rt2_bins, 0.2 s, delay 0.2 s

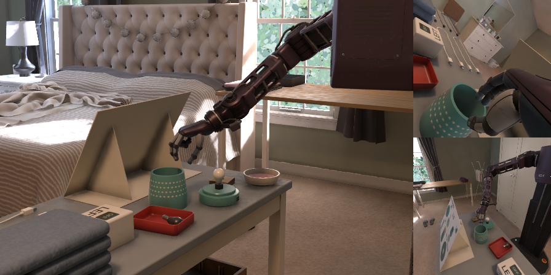R 533 -177 128, 27 18 -95, 79 52 33, 26, tips 12 20 105, 20 58 105, 5 59 105, -8 34 56, -17 33 50. Base. Camera -31 1165 516, 34 -91 -22, -94 -35 -1

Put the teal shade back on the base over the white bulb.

0 128 128 112 129 126 128 173 128 129 128 128 128 128 128 128 128 128 128 128 128 128 128 128 128 128
